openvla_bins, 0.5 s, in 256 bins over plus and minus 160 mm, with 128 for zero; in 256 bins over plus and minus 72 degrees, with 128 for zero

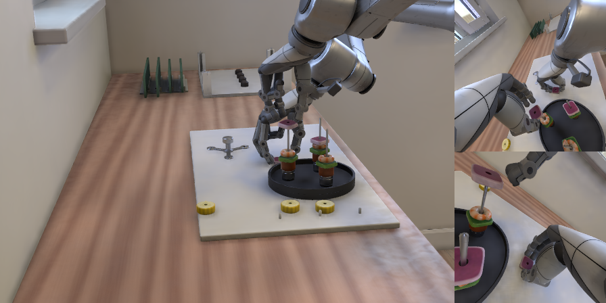R 113 9 1343, 3 95 32, -100 2 2, 28, tips 15 28 134, 25 72 136, 7 71 136, -11 43 71. L 115 -73 1181, 7 94 33, 67 20 -72, 35, tips 14 -24 134, 26 -76 135, 7 -76 136, -11 -45 65. Base. Camera 473, -3 -95 -32

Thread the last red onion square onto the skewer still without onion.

128 128 127 128 128 128 30 128 131 127 128 128 127 128 128 127 128 128 127 128 128 128 128 128 128 23 130 117 128 128 137 128 128 139 128 128 130 131 128 128 128
